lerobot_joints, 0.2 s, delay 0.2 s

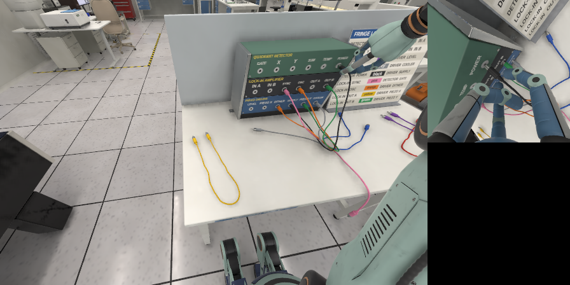R joints 48 14 58 35 74 132, 535 -334 1077, 57 -1 -82, -82 -1 -57, 27, tips 0 29 108, 15 9 147, -15 8 147. Torso joints 36. Base. Head -9 49. Camera 96 198 1276, 65 -10 -75, -15 -99 0
{"j1.pos": 48.1, "j2.pos": 14.4, "j3.pos": 57.8, "j4.pos": 35.2, "j5.pos": 73.8, "j6.pos": 132.0, "grip.pos": 19, "thumb_x.pos": 0.0, "thumb_y.pos": 29.1, "thumb_z.pos": 108.2, "index_x.pos": 15.1, "index_y.pos": 8.9, "index_z.pos": 146.6, "middle_x.pos": -14.9, "middle_y.pos": 8.4, "middle_z.pos": 146.5, "t1.pos": 36.4, "forward.pos": 0.0, "left.pos": 0.0, "turn_left.pos": 0.0, "pan.pos": -8.6, "tilt.pos": 48.8}

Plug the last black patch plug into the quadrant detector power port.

{"j1.pos": 48.1, "j2.pos": 14.4, "j3.pos": 57.8, "j4.pos": 35.2, "j5.pos": 73.8, "j6.pos": 132.0, "grip.pos": 1, "thumb_x.pos": 0.0, "thumb_y.pos": 29.3, "thumb_z.pos": 108.7, "index_x.pos": 0.3, "index_y.pos": 0.1, "index_z.pos": 140.7, "middle_x.pos": -0.2, "middle_y.pos": 0.1, "middle_z.pos": 140.8, "t1.pos": 36.4, "forward.pos": 0.0, "left.pos": -0.1, "turn_left.pos": 0.0, "pan.pos": -8.8, "tilt.pos": 48.8}
